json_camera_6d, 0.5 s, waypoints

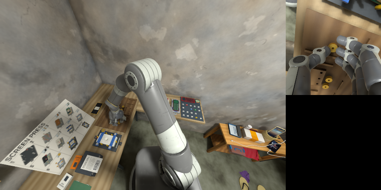R -217 235 849, -6 67 74, -100 0 -8, 12, tips 0 -19 176, 30 16 178, 0 16 178, -30 16 178. Base. Camera 831, 0 -67 -74
{"arm": {"position": [-0.217, 0.235, 0.849], "rotation": [0.051, 0.741, -0.670, -0.997, 0.000, -0.075], "gripper": 0.012, "thumb": [0.000, -0.019, 0.176], "index": [0.030, 0.016, 0.178], "middle": [0.000, 0.016, 0.178], "ring": [-0.030, 0.016, 0.178]}, "base": [0.000, 0.000, 0.000]}

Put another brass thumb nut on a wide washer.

{"arm": {"position": [-0.217, 0.236, 0.851], "rotation": [0.051, 0.740, -0.670, -0.997, -0.003, -0.080], "gripper": 0.000, "thumb": [0.000, -0.009, 0.176], "index": [0.030, 0.006, 0.178], "middle": [0.000, 0.010, 0.178], "ring": [-0.030, 0.006, 0.178]}, "base": [0.000, 0.000, 0.000]}
